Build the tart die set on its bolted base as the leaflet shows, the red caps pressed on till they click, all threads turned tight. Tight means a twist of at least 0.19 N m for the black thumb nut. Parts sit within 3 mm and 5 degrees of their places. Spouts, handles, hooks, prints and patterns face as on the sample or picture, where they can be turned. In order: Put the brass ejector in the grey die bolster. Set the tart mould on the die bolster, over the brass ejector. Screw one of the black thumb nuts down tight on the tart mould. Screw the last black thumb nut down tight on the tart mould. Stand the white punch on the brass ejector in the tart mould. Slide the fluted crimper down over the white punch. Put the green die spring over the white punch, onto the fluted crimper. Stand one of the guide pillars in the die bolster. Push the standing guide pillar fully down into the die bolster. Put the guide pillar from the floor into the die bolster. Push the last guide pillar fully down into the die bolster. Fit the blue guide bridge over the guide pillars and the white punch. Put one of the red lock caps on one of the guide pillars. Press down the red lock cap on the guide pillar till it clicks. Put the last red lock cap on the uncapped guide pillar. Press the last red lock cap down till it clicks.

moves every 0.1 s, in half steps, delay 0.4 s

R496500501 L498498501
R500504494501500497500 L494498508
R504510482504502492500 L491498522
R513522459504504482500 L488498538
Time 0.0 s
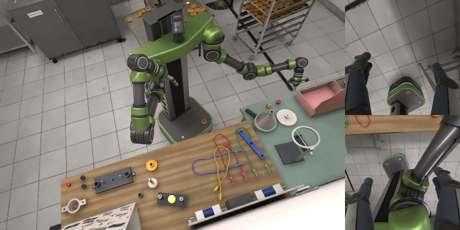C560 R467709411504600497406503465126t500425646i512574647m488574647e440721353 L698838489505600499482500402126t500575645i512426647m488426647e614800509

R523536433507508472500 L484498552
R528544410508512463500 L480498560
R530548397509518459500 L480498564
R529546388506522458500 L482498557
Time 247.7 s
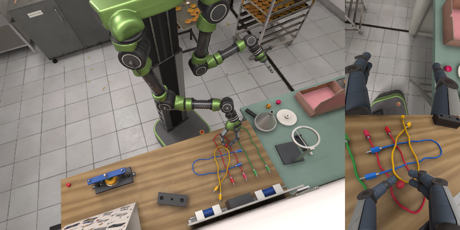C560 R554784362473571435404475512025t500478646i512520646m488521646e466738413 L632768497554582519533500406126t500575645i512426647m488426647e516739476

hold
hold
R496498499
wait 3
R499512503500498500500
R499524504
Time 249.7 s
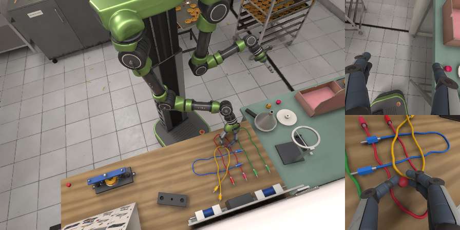C560 R554793362474571435404474511014t500485645i512515646m488518647e466738413 L632768497554582519533500406126t500575645i512426647m488426647e516739476

Rt500503499i500499500
Rt500504499m500493498
Rt500505499i500498500
Rt500505498i500498499m500492497
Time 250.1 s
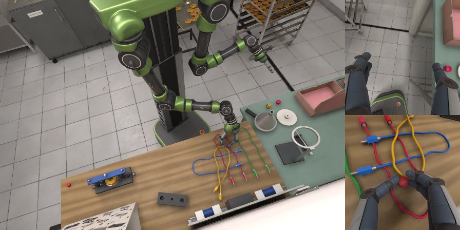C560 R554793363474571435404474511015t500485645i512515645m488518647e466738413 L632768497554582519533500406126t500575645i512426647m488426647e516739476

Rt500506498i500497499m500491497
hold
Rt500503499i500501500m500493498
Rt500501500i500503501m500495498
R497498499
R497494499t500501500
R497484499
R496472501
R487460492
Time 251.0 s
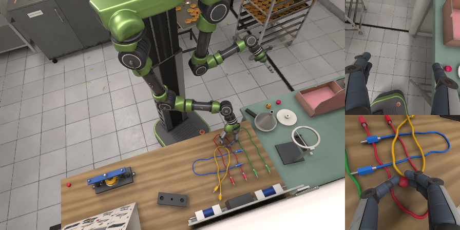C560 R554793363474571435404474511013t500485645i512513645m488518647e466738413 L632768497554582519533500406126t500575645i512426647m488426647e516739476

R469456479
R443454458
R419450443
R400446431500498500500
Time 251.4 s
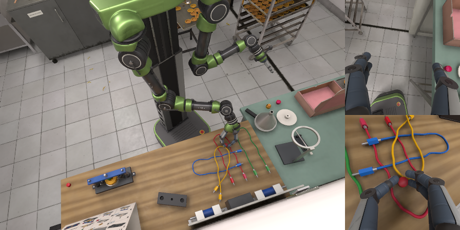C560 R554791362474571435404474511015t500484645i512514645m488518646e466738413 L632768497554582519533500406126t500575645i512426647m488426647e516739476

R390444428
R385446430500498500500t500503499m500495499
R384448434t500504499i500499500m500494499
R381450437498498501500t500505498m500494498
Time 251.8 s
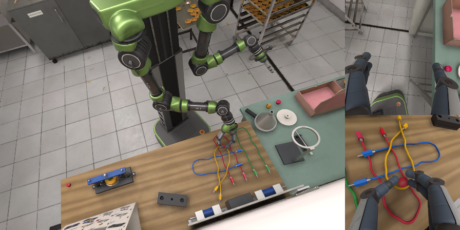C560 R547784357474571435404475511015t500484645i512514645m488518646e459740413 L632768497554582519533500406126t500575645i512426647m488426647e516739476

R378452441t500504499
R375454444498498501500t500503499i500501500m500495498
R373456444t500503499i500500499m500494498
R372460449t500505498
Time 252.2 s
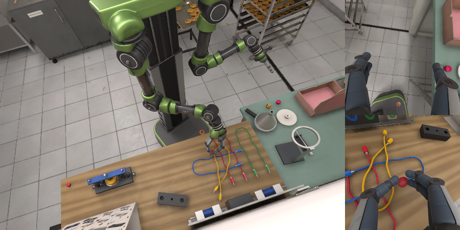C560 R528775345475572435404475509015t500484645i512514645m488518646e446741415 L632768497554582519533500406126t500575645i512426647m488426647e516739476

R371462451498498501500i500498500m500493498
R369464457t500506498i500498500m500492498
R367466459t500505498i500499500
R366470462t500504499m500493498
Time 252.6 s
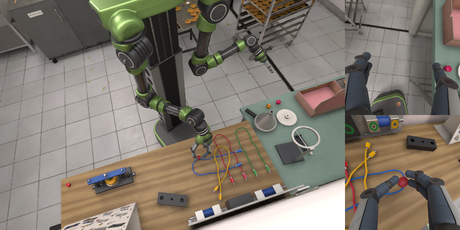C560 R508767335476572435403475508014t500484645i512514645m488518646e435740422 L632768497554582519533500406126t500575645i512426647m488426647e516739476

R363472465501498502500t500503499i500501500
R362474467
R361478472t500505498i500500501m500492497
R361482476498498501500t500504499m500493498
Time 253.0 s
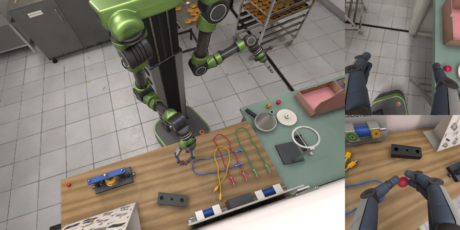C560 R486761327477571434403475507013t500485645i512512645m488518647e432739432 L632768497554582519533500406126t500575645i512426647m488426647e516739476

R359484479i500499500m500492498
R359486483t500505498m500491497
R356490488t500503499i500501500m500494498
R356494493500500500500t500504499i500501500m500493498
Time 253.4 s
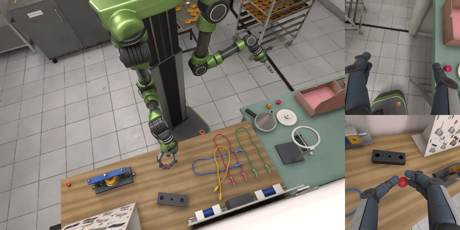C560 R463757321477572434403475506014t500485645i512513645m488518647e439738439 L632768497554582519533500406126t500575645i512426647m488426647e516739476

R356498499t500505498i500500499m500492497
R360502504501498502500t500506498i500499499
R367508508m500491497
R388510511t500506498i500498500
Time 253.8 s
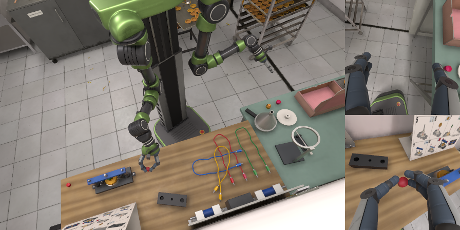C560 R440755318478571433403475505013t500485645i512512645m488518647e448738437 L632768497554582519533500406126t500575645i512426647m488426647e516739476

R417512512
R450510509500502500500t500504499i500501501m500493498
R475506507t500501500i500503501m500494498
hold
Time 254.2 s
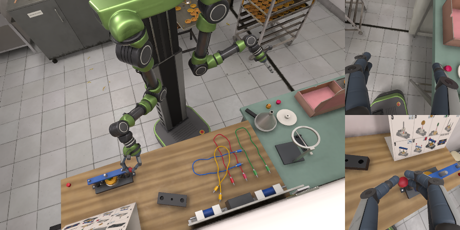C560 R416755318479571433403474504013t500485645i512512644m488517646e451740427 L632768497554582519533500406126t500575645i512426647m488426647e516739476

Rt500502499
R500498500m500495498
hold
hold
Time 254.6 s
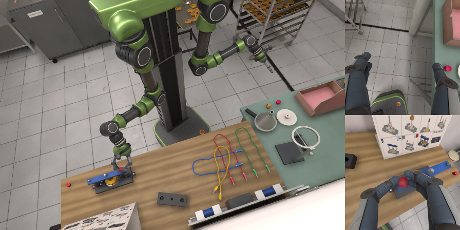C560 R405757319479571433403474504013t500484645i512512645m488518647e450741423 L631768497554582519533500406126t500575645i512426647m488426647e516739476

hold
hold
hold
R501500502
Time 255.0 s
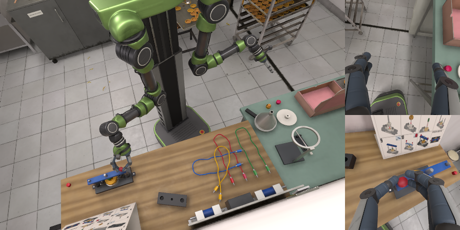C560 R405757319478571433403474504015t500483645i512514645m488517646e450741423 L631768497554582519533500406126t500575645i512426647m488426647e516739476

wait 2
R501502502
R498506501497500497500
R496510501
R496512501497500497500
R498514501
R499514503
R499514503
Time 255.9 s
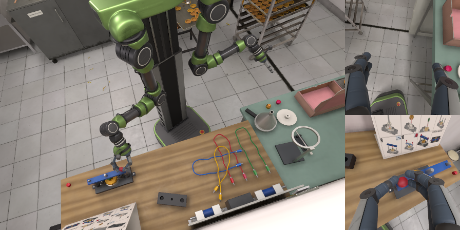C560 R405757319478571433403475504015t500483645i512514645m488517646e450740423 L631768497554582519533500406126t500575645i512426647m488426647e516739476

hold
hold
hold
hold
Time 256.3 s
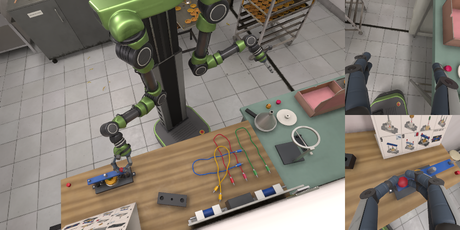C560 R405759319479570432403476504015t500483645i512514645m488517646e451740423 L631768497554582519533500406126t500575645i512426647m488426647e516739476

Rt500502499m500497499
R500498500t500501500m500499500
R500496500t500498500i500502500m500501500
Rt500497500i500503500m500503500
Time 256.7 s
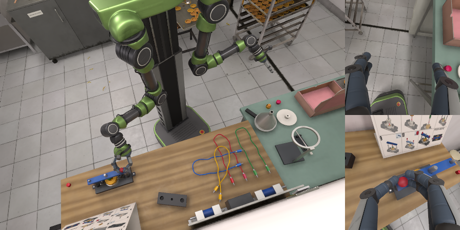C560 R405761319479570432403476505015t500483645i512514645m488517646e451740424 L631768497554582519533500406126t500575645i512426647m488426647e516739476

R501496502t500496500i500504500m500504500
R501494502i500504500
R501484502501500497500t500497500i500504501m500501500
R504476501501500496500i500503501
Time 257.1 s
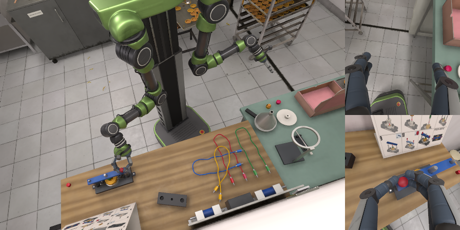C560 R405761319479570432403476505016t500483645i512514645m488518646e451740424 L631768497554582519533500406126t500575645i512426647m488426647e516739476

R519474500501500491500t500498500i500503501
R532482500501500491500
R532494500
R523504500501500496500
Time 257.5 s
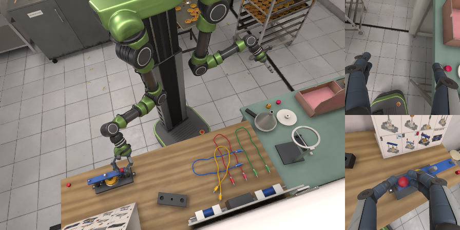C560 R405760319480570432403476504024t500479645i512519646m488522646e451740424 L632768497554582519533500406126t500575645i512426647m488426647e516739476

R513514500
R504522501
R501526502
R501532502m500500501
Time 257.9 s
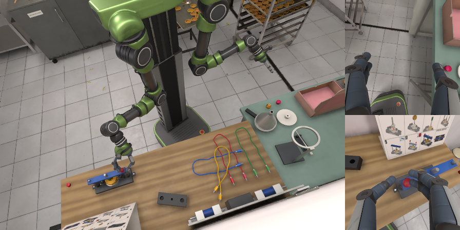C560 R409756319483572433402480504027t500477645i512521646m488522646e450740424 L631768497554582519533500406126t500575645i512426647m488426647e516739476

R501538502
R500542500
hold
R497540499
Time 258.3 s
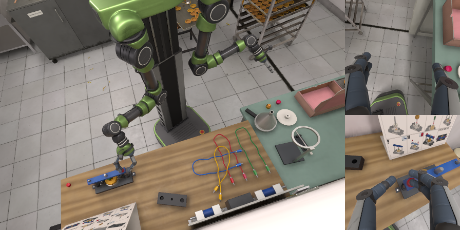C560 R411758319483571432402480504027t500477645i512521646m488522646e451740425 L632768497554582519533500406126t500575645i512426647m488426647e516739476

Rm500497503
hold
Rm500497504
Rm500496504
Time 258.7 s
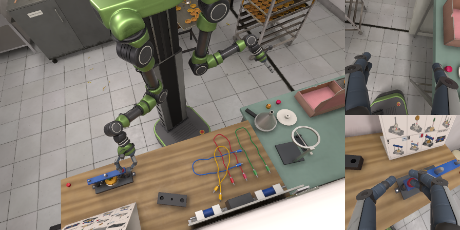C560 R411758319481570431403478505028t500477645i512521646m488524645e452740426 L632768498554582519533500406126t500575645i512426647m488426647e516739476

R498530501
R497516499m500496504
R496502499
R495486498
R480476498
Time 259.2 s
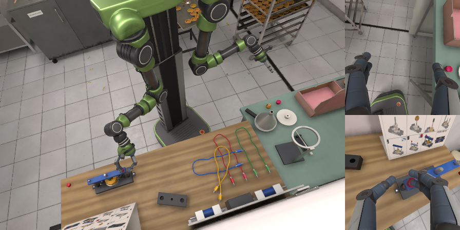C560 R411758319480569431403477505028t500477645i512521646m488523645e452740426 L632768498554582519533500406126t500575645i512426647m488426647e515739476

R456468496499502496500
R427468498497508499500m500501498
R399472497496514501500m500502498
R380478495494520502500
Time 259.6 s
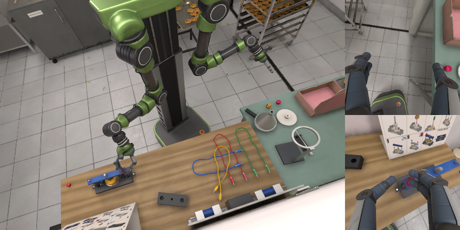C560 R411757319482572433402480504026t500477645i512521646m488520649e451740425 L631768497554582519533500406126t500575645i512426647m488426647e516739476

R368486493493524505500m500502499
R365494489493526505500
R365502489494528506500
R367508489494528506500
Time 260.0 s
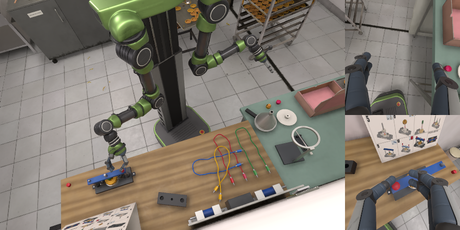C560 R398752318479571432402480509026t500477645i512521646m488520647e447741419 L632768497554582519533500406126t500575645i512426647m488426647e516739476

R369514488494528508500
R371522488494528508500
R372530485494528508500
R374538484496526508500
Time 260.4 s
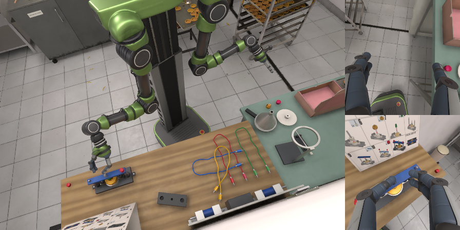C560 R376751317468568434405479524027t500477645i512521646m488522647e439741411 L631768497554582519533500406126t500575645i512426647m488426647e516739476

R378546483496526508500
R380556482496526508500
R386564482496528508500
R392572480496528508500
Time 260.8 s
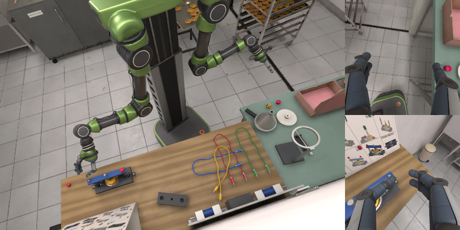C560 R354755314455564438411476539027t500477645i512521646m488522647e431739406 L631768497554582519533500406126t500575645i512426647m488426647e516739476

R398580480497528510500
R408586479497524510500
R421588481498520507500
R440576485498514505500
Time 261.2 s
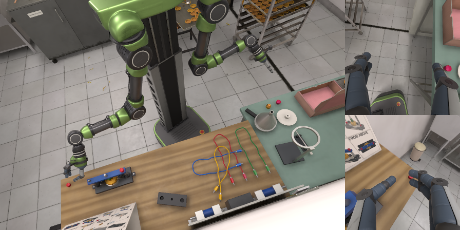C560 R333764311444561444419474552027t500477645i512521647m488522647e422737400 L631768497554582519533500406126t500575645i512426647m488426647e516739476

R461560490
R480538496499504503500
hold
hold
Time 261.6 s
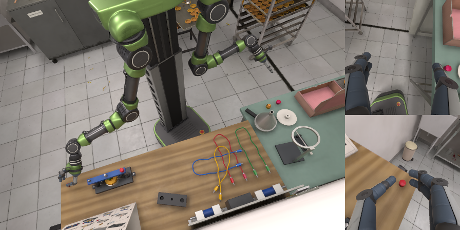C560 R317778307435557451428472563027t500477645i512521647m488522647e414733395 L631768497554582519533500406126t500575645i512426647m488426647e516739476

R503500501
hold
hold
hold
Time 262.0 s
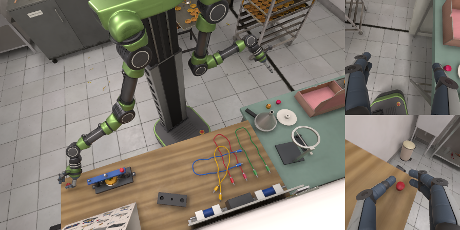C560 R313785307432556452430471565027t500477645i512521647m488522647e409731392 L631768497554582519533500406126t500575645i512426647m488426647e516739476

hold
R500508500
R500520500502502499500
R498530501
R501534502t500504500i500496500m500496500
R501532502t500505500i500495500m500495500
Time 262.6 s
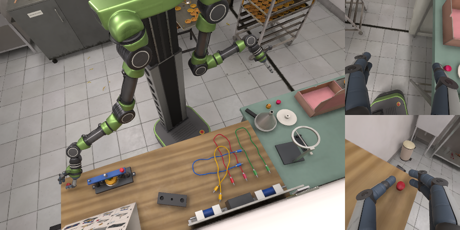C560 R313785306432556452430471565027t500477645i512521647m488522647e409731392 L631768497554582519533500406126t500575645i512426647m488426647e516739476

R501526502m500495500
R501514502t500505500i500495500m500495500
Rt500503499i500498499m500498499
Rt500505498i500496498m500496498
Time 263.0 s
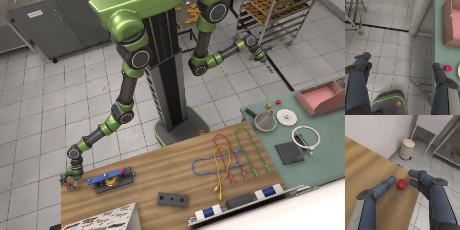C560 R313790306432557453430471566024t500479645i512520647m488520647e408730391 L631768497554582519533500406126t500575645i512426647m488426647e516739476

Rt500507497i500495498m500493497
R501500502
Rm500492498
hold
hold
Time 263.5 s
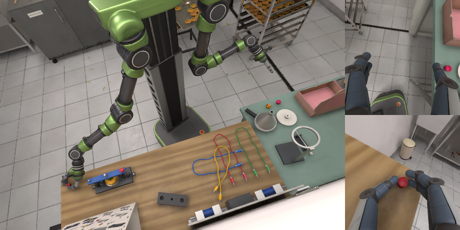C560 R313793306432557453430471566015t500483645i512514646m488518646e407729390 L631768497554582519533500406126t500575645i512426647m488426647e516739476

hold
hold
hold
R501496502
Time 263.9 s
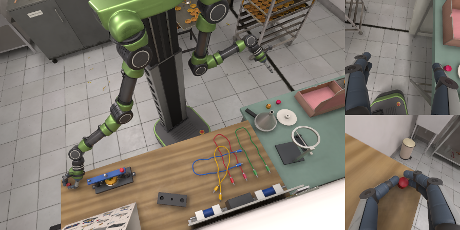C560 R313793306432557454430471566012t500485644i512510644m488517646e407729390 L631768497554582519533500406126t500575645i512426647m488426647e516739476

R503490501
R506468500
R513444500
R530412500
R547392501
R566382501
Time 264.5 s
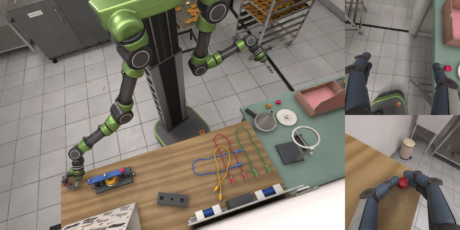C560 R313792306432557454430471566012t500485644i512510644m488518647e407729390 L631768497554582519533500406126t500575645i512426647m488426647e516739476

R580384500t500505499i500499500m500491497
R594394501501500502500
R606406499
R618424499
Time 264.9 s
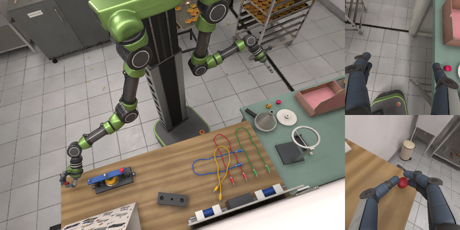C560 R318778306432557453430471565012t500485644i512510644m488518647e413733393 L631768497554582519533500406126t500575645i512426647m488426647e516739476

R626440499501500502500
R627462500
R619480501t500506498i500499500m500490497
R594496501
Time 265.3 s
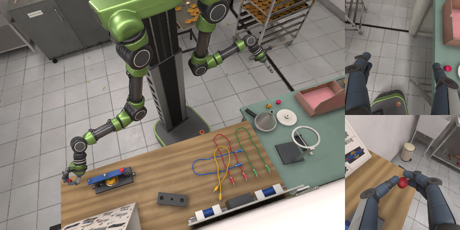C560 R334761306432557454431470565012t500485645i512510644m488518647e423737398 L631768497554582519533500406126t500575645i512426647m488426647e516739476

R564506501
R534506501
hold
hold
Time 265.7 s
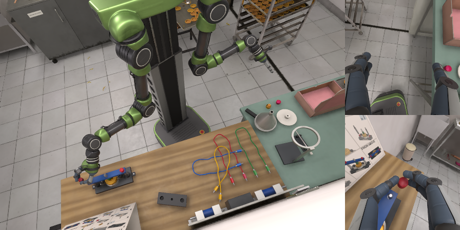C560 R355755305432557454431469565011t500485645i512509644m488517647e435740405 L631768497554582519533500406126t500575645i512426647m488426647e516739476

R501500502
hold
hold
hold
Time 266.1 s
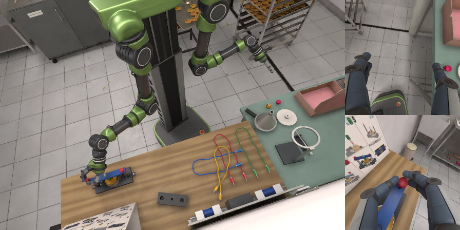C560 R361756305432557454431469565011t500485645i512509644m488517647e439741408 L631768497554582519533500406126t500575645i512426647m488426647e516739476

R499502503502500499500
R500506500504498501500
R500510500505498502500
R500514500
R501514502503500501500
R501514502
R501514502
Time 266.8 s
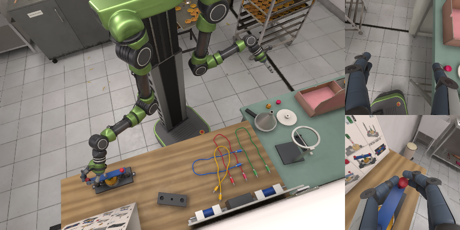C560 R361757305432557454430469565011t500485645i512509644m488517647e439740408 L631768497554582519533500406126t500575645i512426647m488426647e516739476

R499514503
hold
hold
hold
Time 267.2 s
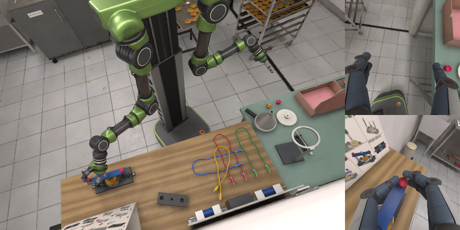C560 R361759305432557455430467564011t500485645i512509644m488517647e439740408 L631768497554582519533500406126t500575645i512426647m488426647e516739476

Rm500489496
hold
hold
Rt500503499m500494498
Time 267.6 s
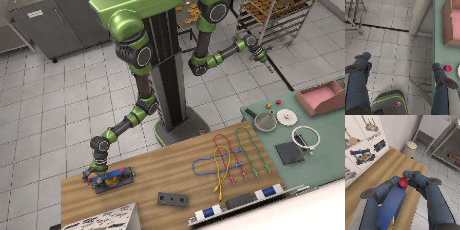C560 R361761305432557455430467564011t500485645i512509644m488517647e439741409 L631768497554582519533500406126t500575645i512426647m488426647e516739476

R501496502t500501500m500500501
Rt500498500i500502500m500502500
R501496502t500497500i500503500m500503500
R501496502t500496500i500505500m500503499
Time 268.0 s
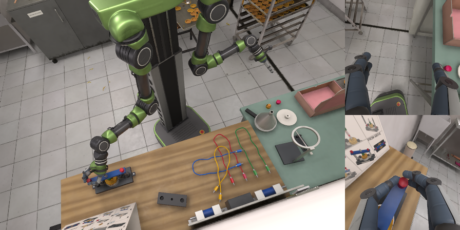C560 R361761305432557455430467564011t500485645i512509644m488517647e439741409 L631768497554582519533500406126t500575645i512426647m488426647e516739476

R500494500499500498500t500495500i500508501m500504500
R500484500495500493500i500509502m500501500
R501474497494500487500
R512472492491500480500t500498500i500505501
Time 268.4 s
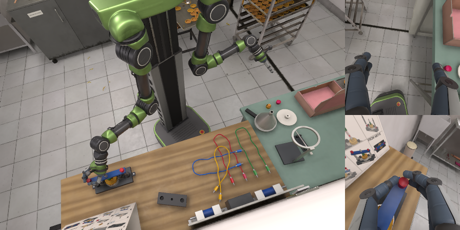C560 R361761305432557455430467564015t500483645i512510644m488520647e439741409 L631768497554582519533500406126t500575645i512426647m488426647e516739476

R524476483489500474500
R525490481490500478500
R518502485493500486500
R508514493
